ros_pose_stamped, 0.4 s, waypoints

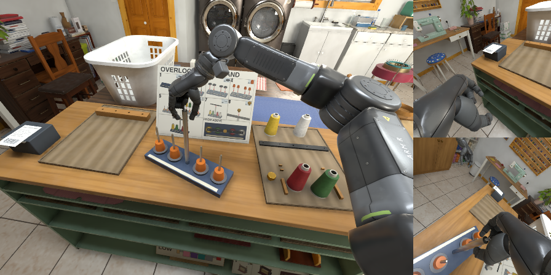R 548 -144 1036, 0 0 -100, 34 94 0, 14, tips 15 27 125, 16 67 125, 7 43 74, -10 40 66, -21 39 60. L 469 391 932, 24 -40 -88, -87 -50 0, 26, tips 15 -19 124, 15 -75 126, 7 -43 74, -10 -41 66, -21 -39 60. Base. Head -22 36. Camera 118 -31 1337, 69 -30 -66, -37 -93 3
right_pose: {position: {x: 0.5482, y: -0.1439, z: 1.0363}, orientation: {x: -0.175, y: -0.985, z: -0.001, w: 0.002}}
right_gripper: {position: 0.0138}
right_thumb: {thumb_x: 0.0150, thumb_y: 0.0265, thumb_z: 0.1245}
right_index: {index_x: 0.0156, index_y: 0.0671, index_z: 0.1252}
right_middle: {middle_x: 0.0067, middle_y: 0.0434, middle_z: 0.0742}
right_ring: {ring_x: -0.0096, ring_y: 0.0399, ring_z: 0.0660}
right_little: {little_x: -0.0210, little_y: 0.0394, little_z: 0.0595}
left_pose: {position: {x: 0.4688, y: 0.3913, z: 0.9320}, orientation: {x: 0.840, y: -0.485, z: 0.210, w: 0.120}}
left_gripper: {position: 0.0258}
left_thumb: {thumb_x: 0.0151, thumb_y: -0.0185, thumb_z: 0.1242}
left_index: {index_x: 0.0146, index_y: -0.0755, index_z: 0.1255}
left_middle: {middle_x: 0.0067, middle_y: -0.0431, middle_z: 0.0740}
left_ring: {ring_x: -0.0100, ring_y: -0.0405, ring_z: 0.0658}
left_little: {little_x: -0.0212, little_y: -0.0387, little_z: 0.0600}
base: {forward: 0.0000, left: 0.0000, turn_left: 0.000}
head: {pan: -0.381, tilt: 0.633}

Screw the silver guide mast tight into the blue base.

right_pose: {position: {x: 0.5475, y: -0.1437, z: 1.0361}, orientation: {x: -0.176, y: -0.984, z: -0.001, w: -0.002}}
right_gripper: {position: 0.0027}
right_thumb: {thumb_x: 0.0151, thumb_y: 0.0340, thumb_z: 0.1246}
right_index: {index_x: 0.0156, index_y: 0.0600, index_z: 0.1253}
right_middle: {middle_x: 0.0067, middle_y: 0.0441, middle_z: 0.0744}
right_ring: {ring_x: -0.0097, ring_y: 0.0398, ring_z: 0.0659}
right_little: {little_x: -0.0208, little_y: 0.0394, little_z: 0.0596}
left_pose: {position: {x: 0.4678, y: 0.3911, z: 0.9326}, orientation: {x: 0.840, y: -0.485, z: 0.210, w: 0.119}}
left_gripper: {position: 0.0264}
left_thumb: {thumb_x: 0.0153, thumb_y: -0.0190, thumb_z: 0.1242}
left_middle: {middle_x: 0.0067, middle_y: -0.0435, middle_z: 0.0734}
left_ring: {ring_x: -0.0101, ring_y: -0.0406, ring_z: 0.0658}
left_little: {little_x: -0.0209, little_y: -0.0386, little_z: 0.0601}
base: {forward: -0.0004, left: -0.0005, turn_left: 0.001}
